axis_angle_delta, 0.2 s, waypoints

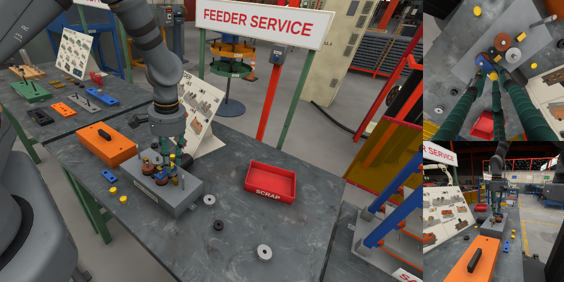R 450 119 931, 1 0 -100, -12 99 0, 32. Base. Camera 178 -286 1385, 60 53 -60, 70 -71 7

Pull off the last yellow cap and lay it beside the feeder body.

position: 0.0 0.0 0.1; rotation: -0.54 0.20 -0.82 0.1; gripper: 0.9
base: 0.0 0.0 0.0
